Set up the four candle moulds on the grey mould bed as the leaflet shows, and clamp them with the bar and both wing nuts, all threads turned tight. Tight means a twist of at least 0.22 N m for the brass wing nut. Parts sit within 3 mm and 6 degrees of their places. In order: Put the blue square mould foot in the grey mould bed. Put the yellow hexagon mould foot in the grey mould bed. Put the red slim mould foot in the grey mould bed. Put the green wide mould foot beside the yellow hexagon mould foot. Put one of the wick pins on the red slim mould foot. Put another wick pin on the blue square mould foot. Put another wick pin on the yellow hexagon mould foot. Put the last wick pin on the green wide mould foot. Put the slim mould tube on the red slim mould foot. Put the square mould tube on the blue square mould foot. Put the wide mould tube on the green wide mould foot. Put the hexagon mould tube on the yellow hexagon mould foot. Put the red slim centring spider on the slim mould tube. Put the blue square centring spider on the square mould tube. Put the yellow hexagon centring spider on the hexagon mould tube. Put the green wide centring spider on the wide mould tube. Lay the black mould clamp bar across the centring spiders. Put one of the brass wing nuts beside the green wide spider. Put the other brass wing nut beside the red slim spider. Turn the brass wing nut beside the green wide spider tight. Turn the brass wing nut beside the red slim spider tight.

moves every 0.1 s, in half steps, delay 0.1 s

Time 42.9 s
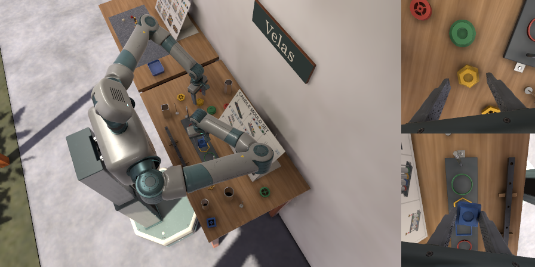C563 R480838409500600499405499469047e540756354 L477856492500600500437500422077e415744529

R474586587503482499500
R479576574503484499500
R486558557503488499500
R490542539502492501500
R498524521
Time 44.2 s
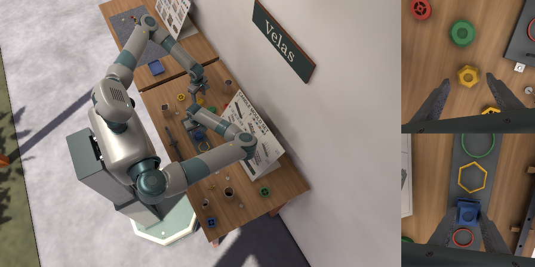C563 R475856429499600500410499456047e531767368 L477856492500600500437500422077e415744529

hold
hold
R498508499
R498514499501500498500
R498520499
R498520499
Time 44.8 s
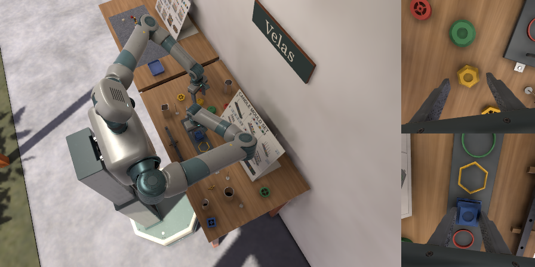C563 R475858429500600500410500456047e530768368 L477856492500600500437500422077e415744529

R499520497
R499516497
R499514497
R499512497
R499510497
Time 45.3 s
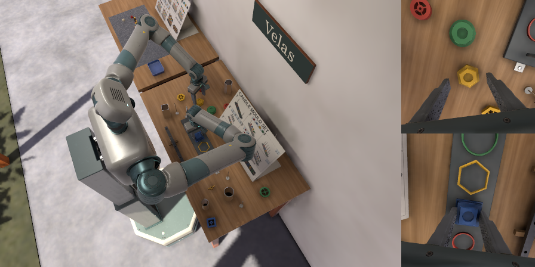C563 R475862429500600500410500456047e530771368 L477856492500600500437500422077e415744529

hold
hold
R499502497502500501515 L497518497500498500500
R499500497 L497536497
R500484496 L497548497502496501500
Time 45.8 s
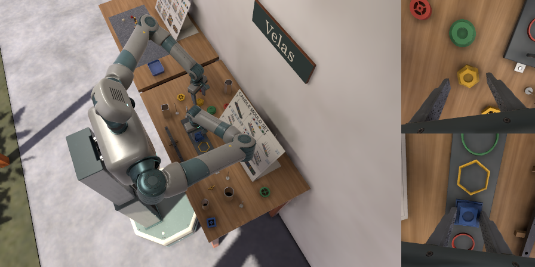C563 R475862429500600501410500456062e530771368 L476859492500600500438500422077e415745529

R503464493500502500472 L499544497
R511442479e522454485 L499530497
R520430459500502500500e531444470 L499516497501500498460
R535424434500504500500e545434441 L499506497501500498460
R544426412500506500500e552436415 L499502497501500498460
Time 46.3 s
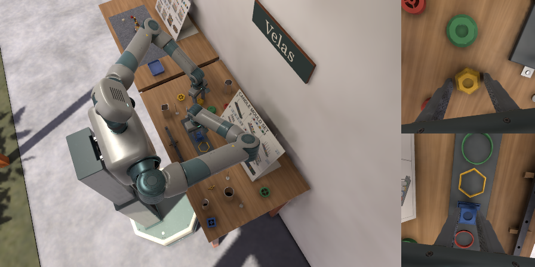C563 R477852425500600501410500457034e533765366 L476865492500600500439500421052e417749528

R554426399500508500500e551440398 L499502497500500500490
R556428396498508499500e548440388 L499502497500500500490
R556426396498508499500e542438383 L499502497500500500490
R554428395497506501500e536434376
R554428395497506501500
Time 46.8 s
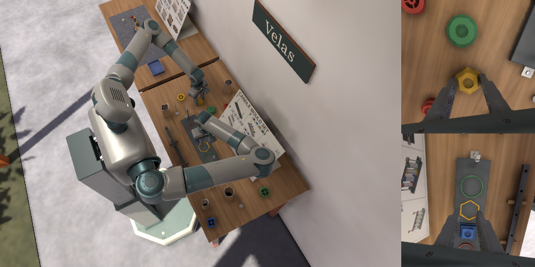C563 R490834402500600501407501463034e545749339 L476865492500600500439500421050e417749528

R557430394497508501500
R558442390498508499500
R562458385500508500500
R564482382500508500500
R567502381500508500500e477488331
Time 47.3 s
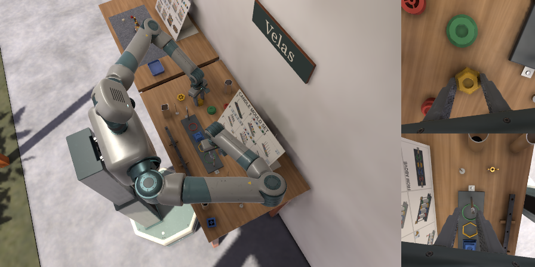C563 R503822378500600502405501468034e547739306 L476865492500600500439500421050e417749528

R566518378498508499500
R566524378498508499500
R566526378498510499500
R563526379498510499500
R563526379498510499500e430502363
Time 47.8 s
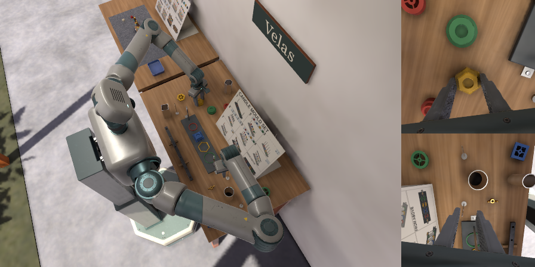C563 R516826354500600501403500474034e539740277 L476865492500600500439500421050e417749528

R562526381498508499500
R559524388498508499500
R551522402498506499500
R539516425498506499500
R527512448 L498502499
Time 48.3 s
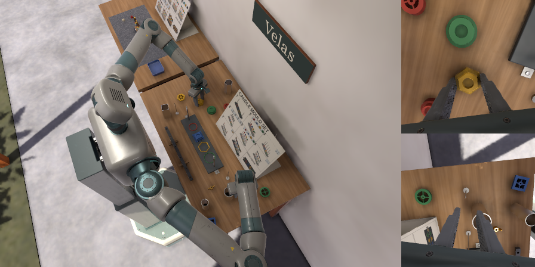C563 R530831329499600501402500480034e521742247 L476865492500600500439500421050e417749528

R514506471
hold
hold
hold
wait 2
R497502501 L497502501
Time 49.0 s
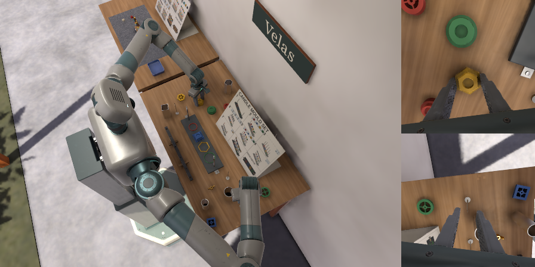C563 R532832326500600500402500481034e518742244 L476865492500600500439500421050e417749528

R495502502 L497504501
hold
hold
hold
L499488497
L499472491500502500500
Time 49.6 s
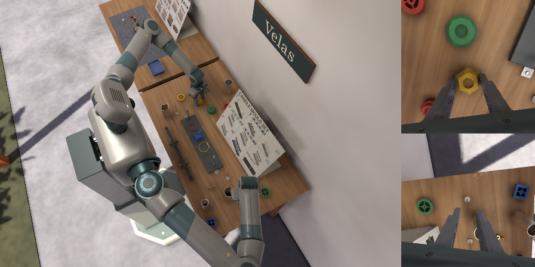C563 R532832326500600500402500481034e519742245 L476865492500600500439500421050e417749528

L502456470500506500500
R498500499 L502452449500508500500
L505456417500514500500e545478487
L507464397500516500500e563484479
L510474380500520500500e582490470
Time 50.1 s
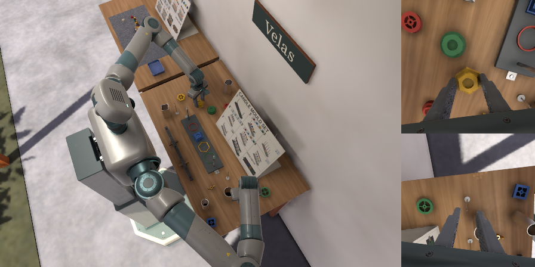C563 R532832326500600500402500481034e519742245 L477856482501600501434501425050e419745528

L509482373499520502500
L508488371500520500500
L508490371500520500500
L508494371498520499500
L510496371498522499500e603512433
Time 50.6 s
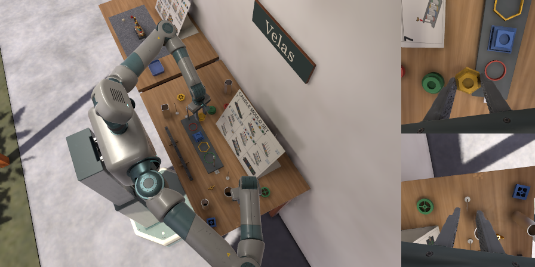C563 R532832326500600500402500481034e519742245 L480852455500600501424501435050e438746520

L508500371497520501500
L510500371500520500500
L509502373500520500500
L509502378498520499500
L506510396498518499500
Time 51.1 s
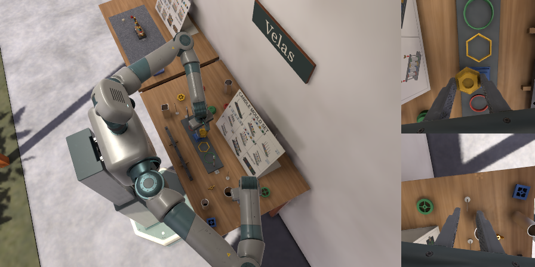C563 R532832326500600500402500481034e519742245 L482852424500600501414501449050e464751499

L504518415498514499500e556522430
L502526444e537522450
L499530467498504499500e521522467
L499522487
hold
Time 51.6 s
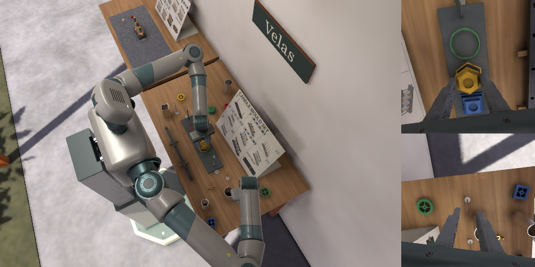C563 R532832326500600500402500481034e519742245 L484857412500600500411500455050e472756489

hold
hold
L495508502
L495514502502500501500
L494520504
L495520502
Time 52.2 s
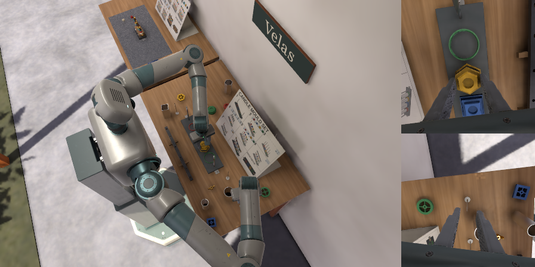C563 R532832326500600500402500481034e519742245 L483858412500600500411500455050e472757489

L497518503
L497514501
L497512501
L497512501
hold
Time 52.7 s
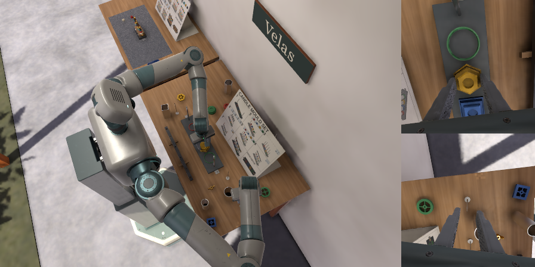C563 R532832326500600500402500481034e519742245 L483861412500600501411500455050e472760488

L497506501
hold
hold
L498504499500500500515
hold
hold
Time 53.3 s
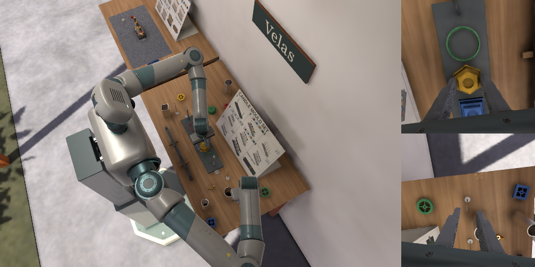C563 R532832326500600500402500481034e519742245 L483862412500600501411500455064e472761488

hold
L497492503
L496476505
L496462514
L496456529
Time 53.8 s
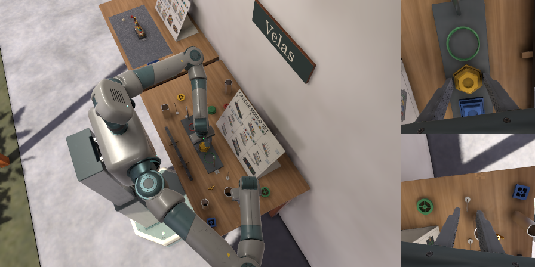C563 R532832326500600500402500481034e519742245 L483861412500600501411500455065e472760488

L497464553
L496478581
L494490606500502500505e434460578
L493496623e420460585
L494498630e412462584
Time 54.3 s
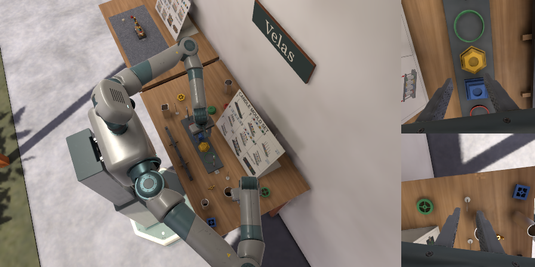C563 R532832326500600500402500481034e519742245 L483854427500600500411500455070e461750503

L493500632e407464580
L495500633
L493500632500500500500
L495502633
L493504632
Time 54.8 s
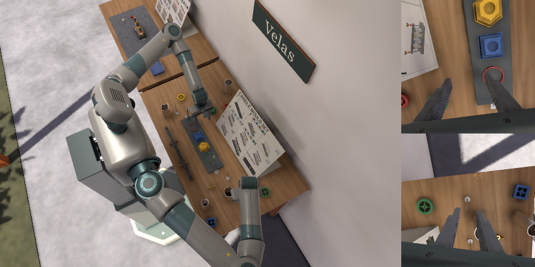C563 R532832326500600500402500481034e519742245 L482853453500600500410500456070e444744516

L495508633e401500549
L493508632e406508540
L493508632e414508533
L493508632e428494526
L495508633
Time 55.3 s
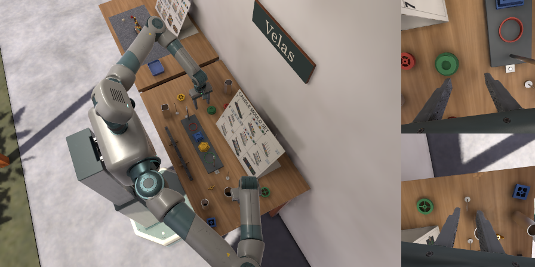C563 R532832326500600500402500481034e519742245 L481855484500600500410500456070e420744527

L495510633
L496506625
L496506611
L494506591
L496504566
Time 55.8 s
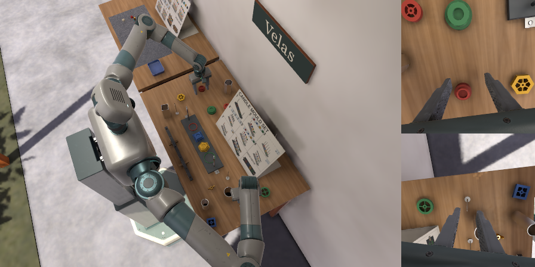C563 R532832326500600500402500481034e519742245 L480856511500600499410500456070e410744530

L497504542e493496501
hold
hold
L498502499500502500500
hold
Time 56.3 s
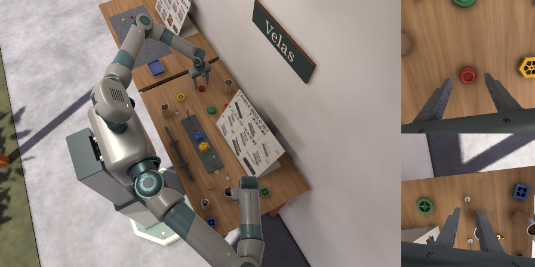C563 R532832326500600500402500481034e519742245 L480857519500600500410500456070e409744530

hold
hold
L498518499
L499534497502498501500
L499544497
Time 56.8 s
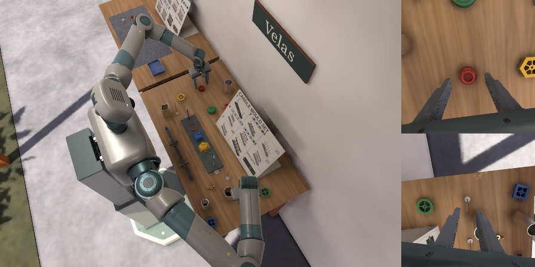C563 R532832326500600500402500481034e519742245 L480859518500600500410500456070e410745530

L498540499
L498528499
L498516499501500498460
L498506499501500498460
L498504499501500498460
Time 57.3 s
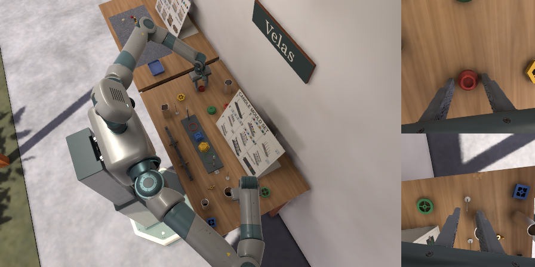C563 R532832326500600500402500481034e519742245 L480864518500600500410500456044e412748529

L498502499500500500490
L498502499500500500490
L498502499500500500490
hold
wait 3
L500486496
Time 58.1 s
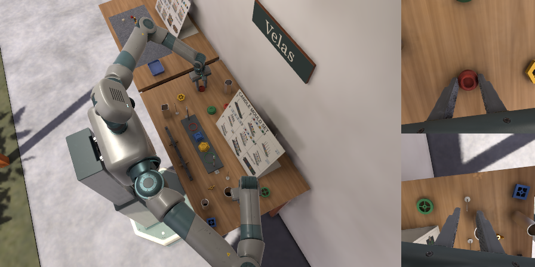C563 R532832326500600500402500481034e519742245 L480864518500600501410500456042e411748529

L505472489
L520460474e519476497
L533462453e534478493
L549470425e561482485
L558478405e575490478
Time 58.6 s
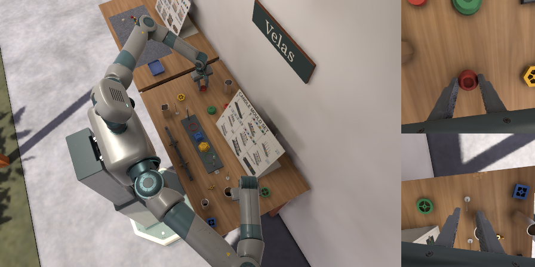C563 R532832326500600500402500481034e519742245 L484858513500600501410501456042e413745529

L557484387e584496473
L550486378e580496471
L534492371e576500470
L517492370498500499500e570500469
L493496369e558504472
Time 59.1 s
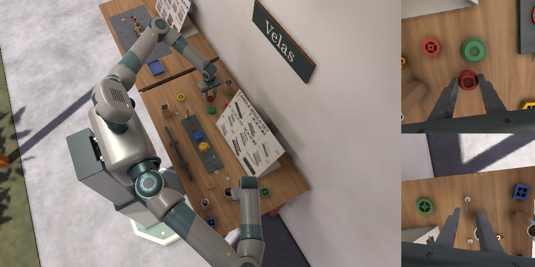C563 R532832326500600500402500481034e519742245 L495855486500600501410501456042e432744523

L473498371e550506474
L448500378e537506481
L432500386
L414500396
L405500407
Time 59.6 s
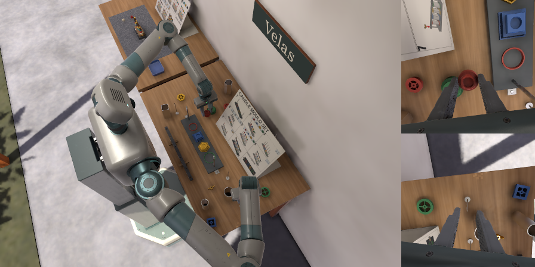C563 R532832326500600500402500481034e519742245 L487854462501600501410501456042e439745519

L405502422
L413506439
L432510456
L452512471499502502500
L472512484
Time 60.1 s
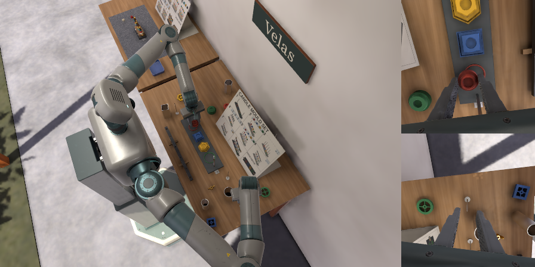C563 R532832326500600500402500481034e519742245 L469855447501600500410501456042e440751518

hold
L494504499
hold
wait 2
L497508501500498500500
L497514503
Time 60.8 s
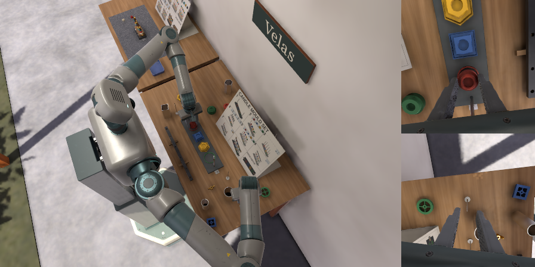C563 R532832326500600500402500481034e519742245 L467856446500600500410500456042e440753518

L495520502e503504497
L497522501
L498520499
L498516499
L497514501
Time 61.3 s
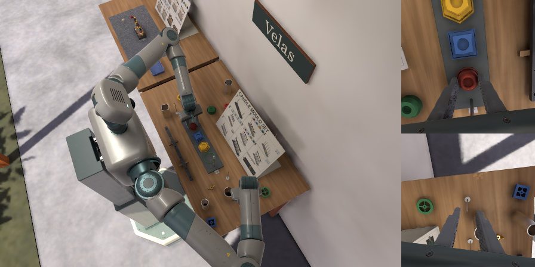C563 R532832326500600500402500481034e519742245 L466860446500600500410500456042e441754517

L497512501
L497510501
hold
hold
L498502499500500500516
